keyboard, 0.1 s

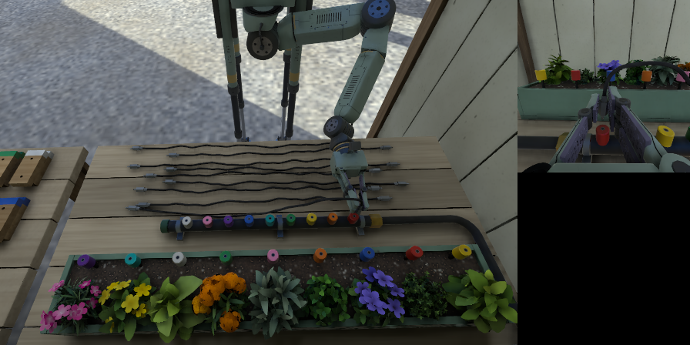R 237 598 303, 4 0 -100, -100 0 -4, 14. Base. Camera 716, -2 83 55, 100 2 0

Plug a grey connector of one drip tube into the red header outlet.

> f1 x14
